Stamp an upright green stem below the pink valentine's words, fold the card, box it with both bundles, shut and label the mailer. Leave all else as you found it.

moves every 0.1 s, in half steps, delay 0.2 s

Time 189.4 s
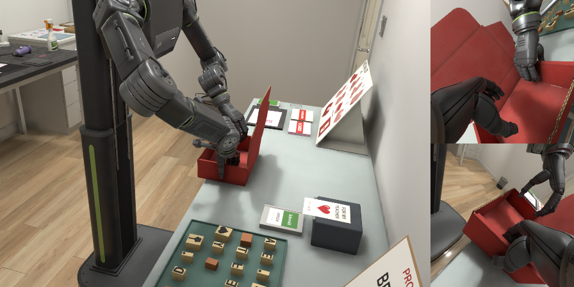C526 R516650506499600496522504598021t513525604i517559605m503558605r489557602l477555592e470563443 L522634539504600495422506562056t513495605i517426605m503426605r490426602l477425592e505597632

R496500499506500498500 L421496429477478478500e380566437
R496498499508500498500t501518493i500488496m500493498r500497499l500499500 L410496420472474475500e339566428
R498498499510500497500t502519493i500487497m500493498 L405496417471472473500e317554424
R498498499510500497500t502520492 L414512425474474474500e323532429
R499498498510500497500t502521492i499486496 L425534436477478480500e353514439
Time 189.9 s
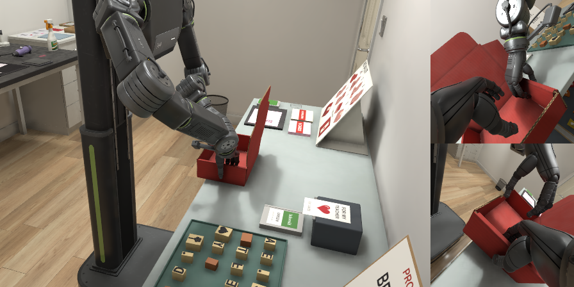C526 R515650506500600499521501598019t513526603i518558605m503557605r489556602l477554592e469563442 L510634526519597483416525549056t513495605i517426605m503426605r490426602l476424591e489607622

R498498501508500498500t502522491i499485495m500492497 L445540455483484486500e404502457
Rt502523491i499483495m500491497l500499500 Le452498477
R501498502t502524490r501497499
Rt502525489i499483494m501491497
Rt502524490i500483495 L498502501499500498500
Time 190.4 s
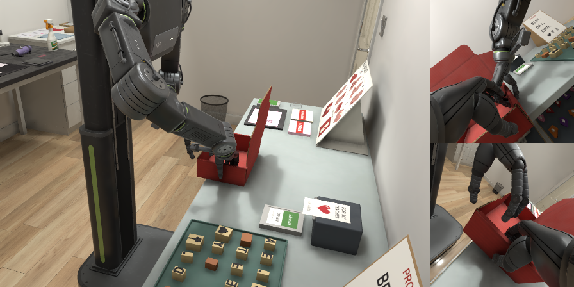C526 R515650506501600505521495598018t514527603i518557605m503557605r489555602l477553592e466565442 L498639514532591475415540534056t513495605i517426605m503426605r490426602l476424591e463610610

Rt501521491i500485495m501492497r500498500
Rt501519493i500486496m500493498r500499500
Rt500516494i499488496m500494498r500499500 L499498502
Rt500514495i499489497m500495498
Rt500513496i499490497
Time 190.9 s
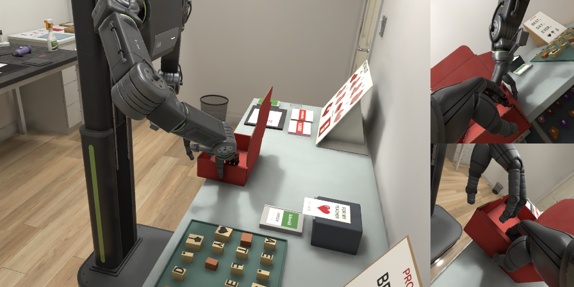C526 R515650506501600505522495598016t514528603i518557605m503556605r490555602l477552592e466565442 L498639514533591475415541534056t513495605i517426605m503426605r490426602l476424591e462610610

R497498505t500512496
R495498506
Rm500496499
Rt500515495
Rt500516494i500489497m500495498
hold
Ri500488497m501494498l500499500
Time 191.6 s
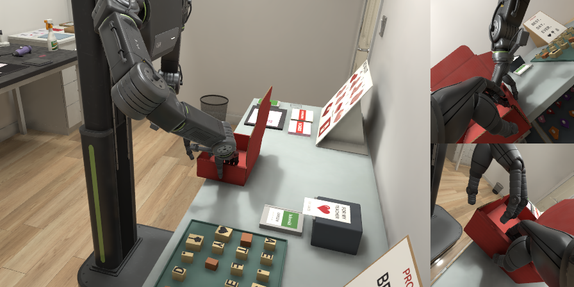C526 R515650506502600505521495598016t513527603i517556605m503556605r490554602l477552592e466564442 L498639514533591475415541534056t513495605i517426605m503426605r490426602l476424591e462610610

Rt502522491i500485495m501492497r500498500 L499502502
Rt504534481i500478491m501489495r500496499 L499510502
Rt504535479i499477490m500488495 L499516502
Rt504534480i498477490m500488495r500496499 L499514502
Rt504529483i499478491m500489496r500496499l500499500
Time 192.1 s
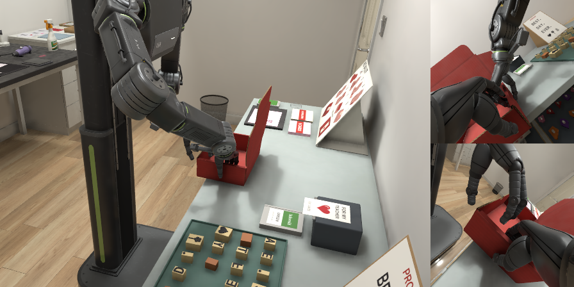C526 R515650506501600505522495598013t514529603i519555605m504555605r490554602l477551592e466564442 L498639514533591475415541534056t513495605i517426605m503426605r490426602l476424591e462610610

Rt504525485i503478491m501489496
Rt503526484i499477490l500498500
Li500501500
hold
hold
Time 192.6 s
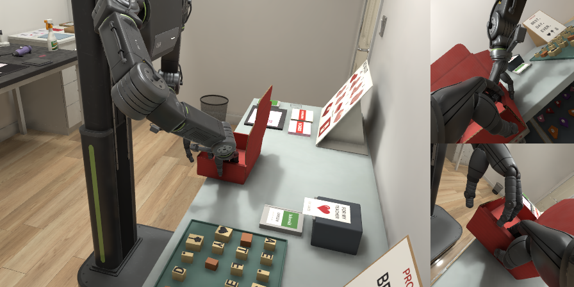C526 R515650506501600505522495598003t516535601i519551605m504551604r490550601l477550592e466565442 L498641514533591474415541534057t513495605i518425605m503426605r490426602l476424591e462610610

Li499502501
hold
Rt501528483r501497499
hold
Li499503500
Li499503499
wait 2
L499504504
Rt500527484 L500510506
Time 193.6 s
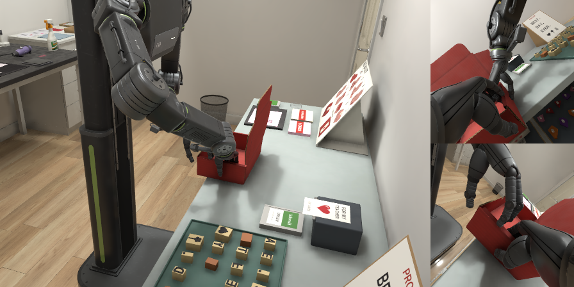C526 R515650506501600505521495598003t515535602i519551605m504551604r490550601l476549592e466565442 L498641514533591474415541534056t513495605i518426605m503426605r490426602l476424591e462610610

L500514508
L502514508
L502514506i498504501
L502512506
Li497507501
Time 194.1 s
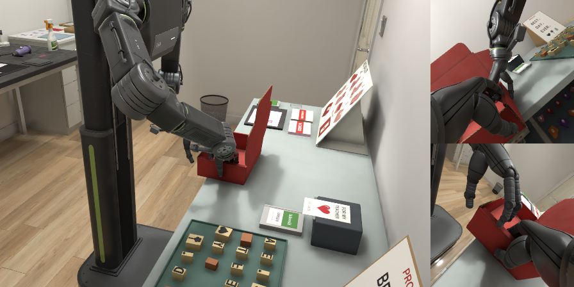C526 R515650506502600505522495598003t515535602i519552605m504551604r490550601l476549592e466565442 L498642515534590474416542534058t513495605i519424605m503426605r490426602l476424591e462610611

hold
Li497509501
hold
Li497510501
Li497510500
Rt500514494i498488496m500495498r500498499 Li496511500
Rt500499500i500499500m500499500r500499500 Li496512500
Ri500501500m500501500r500501500l500501500
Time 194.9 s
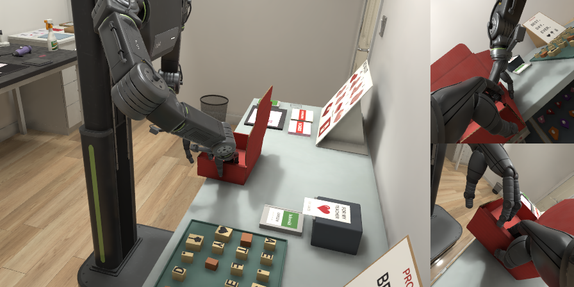C526 R515650506502600505522495597003t515535602i519552605m504551604r490550601l476549592e466565442 L498642515535590473416543534058t513495605i519423605m503426605r490426602l476424591e462610611

Rt500499500i501501500m500501500r500502500l500502500 Li497512500
Rt500499499i500502499m500502499r500503500l500503500 Li497513500
hold
Rt500499500r500501500 Li497514500
Rr500499500l500501500
